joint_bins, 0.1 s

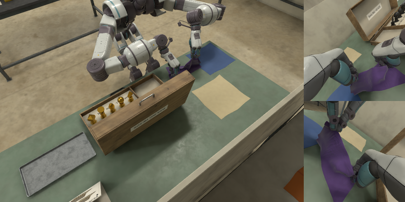R joints 112 45 -77 132 47 -92 79, 641 -67 23, 1 0 -100, 100 5 1, 0, tips 23 48 151, 29 68 154, 6 68 153. L joints 112 46 -60 125 63 -86 48, 679 74 133, 1 -1 -100, -91 41 -2, 0, tips 20 -47 154, 29 -58 153, 5 -60 154. Torso joints 277. Base. Camera 1421 -769 1056, -51 33 -79, 58 81 -4

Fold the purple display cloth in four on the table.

130 129 129 128 132 128 126 0 128 128 128 128 128 128 128 128 128 129 128 128 129 128 126 131 0 128 128 128 128 128 128 128 128 128 128 128 128 128
